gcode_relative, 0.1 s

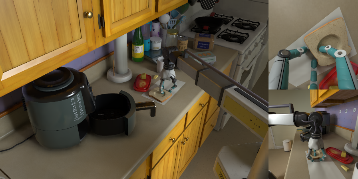R 723 256 14, -6 6 -100, 34 94 4, 41, tips 0 -27 145, 24 14 146, -26 18 145. Camera -452 609 881, 81 -11 -58, -14 -99 0

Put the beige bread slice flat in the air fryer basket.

G91 G1 X0.0 Y0.0 Z0.0 A0.0 B0.0 C0.0 S22.3
